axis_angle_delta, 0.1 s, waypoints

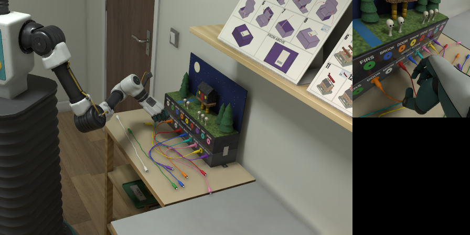R 389 -511 89, 40 -11 -91, -29 -96 -1, 12, tips 17 28 106, 18 65 108, 6 44 74, -10 40 66, -21 39 59. Base. Camera -1322 -1084 1067, 85 25 -47, 32 -94 8

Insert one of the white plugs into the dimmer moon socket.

position: 0.0 0.0 0.0; gripper: 1.2; thumb: 0.0 0.0 0.0; index: 0.0 0.0 0.0; middle: 0.0 0.0 0.0; ring: 0.0 0.0 0.0; little: 0.0 0.0 0.0
base: -0.1 0.4 5.5
